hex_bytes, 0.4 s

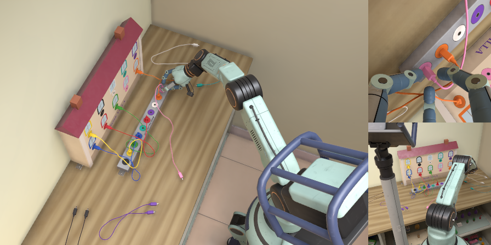R -13 1560 1068, -63 77 2, -77 -63 3, 25, tips 0 -20 146, 18 11 147, -18 10 147. Base. Camera 2420, 4 87 49, 100 -4 0

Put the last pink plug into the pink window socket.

A3D8375ED9D58189B1D2B800800800800800800800800800800800800
